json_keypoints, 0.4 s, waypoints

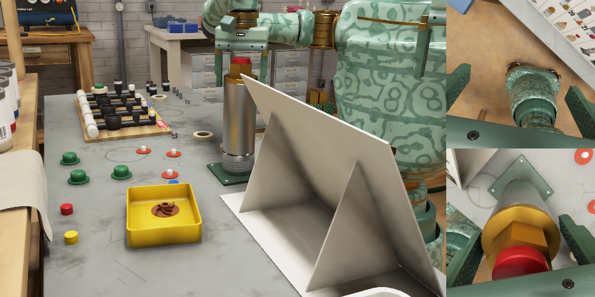R 508 -222 224, 0 0 -100, 52 -85 0, 86. L 526 220 305, 0 0 -100, 0 -100 0, 110. Base. Camera 1263 372 430, -71 -61 -36, -65 76 1
{"right": {"points": [507.6, -222.4, 343.9, 480.0, -177.2, 223.9, 535.3, -267.3, 223.8]}, "left": {"points": [526.7, 219.9, 424.8, 526.5, 154.9, 304.8, 526.4, 284.9, 304.8]}, "base": [0.0, 0.0, 0.000]}

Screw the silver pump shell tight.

{"right": {"points": [506.7, -222.6, 341.9, 455.0, -211.6, 221.9, 558.3, -233.5, 221.8]}, "left": {"points": [526.1, 219.9, 425.4, 526.1, 154.9, 305.4, 526.0, 284.9, 305.4]}}
